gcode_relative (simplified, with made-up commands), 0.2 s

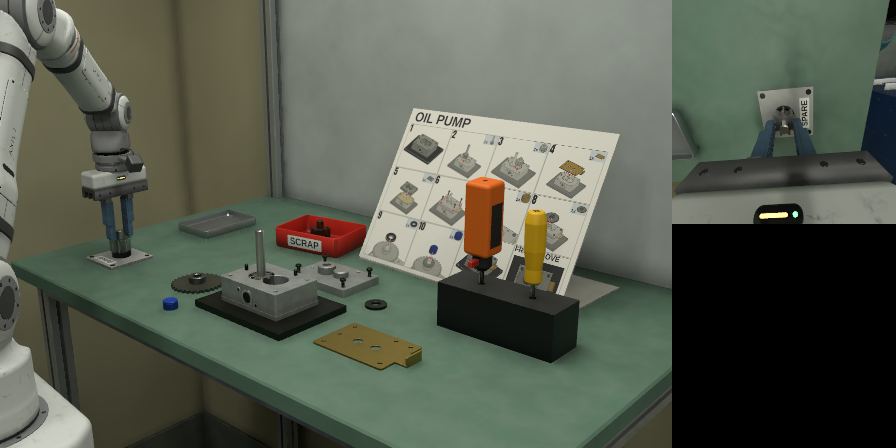R 456 392 55, 0 0 -100, -100 -8 0, 25. Camera -182 -963 491, 63 72 -29, 75 -66 -2

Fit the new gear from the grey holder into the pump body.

G91 G1 X-0.2 Y-0.6 Z0.0 A0.0 B0.0 C0.0 S0.2
